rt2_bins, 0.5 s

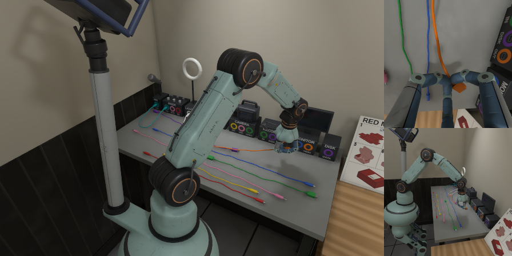R 488 -205 88, 11 6 -99, 89 -45 7, 0, tips 0 -1 131, 10 8 132, -8 3 131. Base. Camera -439 -342 786, 70 46 -54, 52 -85 -4

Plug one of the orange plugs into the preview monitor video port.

0 139 94 128 123 112 199 255 128 128 128 128 128 128 128 128 128 128 128 128
